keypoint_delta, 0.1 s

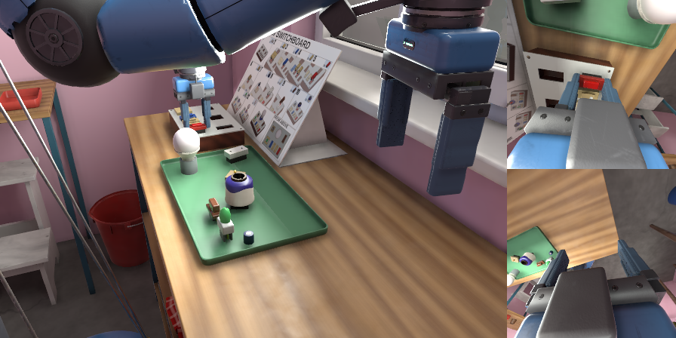R 156 177 361, 0 100 0, 17 0 -99, 94. L -155 388 999, 1 100 -3, -93 0 -36, 44. Base. Camera 457, -1 46 89, 100 2 0

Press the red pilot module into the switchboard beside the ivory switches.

R501501500 L499505500510500503491500495 B500500500
